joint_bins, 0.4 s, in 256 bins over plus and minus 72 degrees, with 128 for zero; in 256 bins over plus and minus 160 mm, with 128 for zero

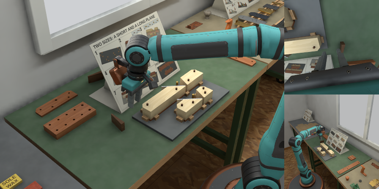R joints -3 -10 109 -3 75 28, 574 18 966, 10 -5 -99, 40 92 -1, 33. Base. Camera 340 978 1730, 17 -79 -60, -98 -20 -1

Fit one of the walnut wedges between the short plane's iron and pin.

123 135 125 127 126 146 76 128 128 128
